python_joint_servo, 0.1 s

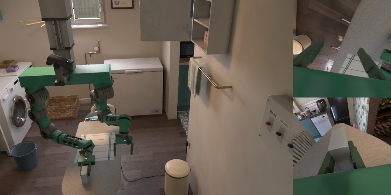R joints -58 -18 31 80 87 69 60, 449 109 931, 98 1 -21, 1 -100 0, 36. L joints 26 -57 81 93 130 146 -73, 315 355 973, 13 -9 -99, 14 -98 11, 104. Torso joints 316. Base. Camera 1606 408 2047, -89 8 -45, 10 100 -2
right.servo_j([-1.015, -0.309, 0.538, 1.402, 1.518, 1.213, 1.039])
right.gripper.move(0.036)
left.servo_j([0.462, -1.001, 1.415, 1.618, 2.268, 2.553, -1.282])
left.gripper.move(0.104)
torso.move(0.316)
base.move(0.000, 0.000, 0.000)

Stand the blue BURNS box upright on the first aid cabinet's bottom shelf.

right.gripper.move(0.025)
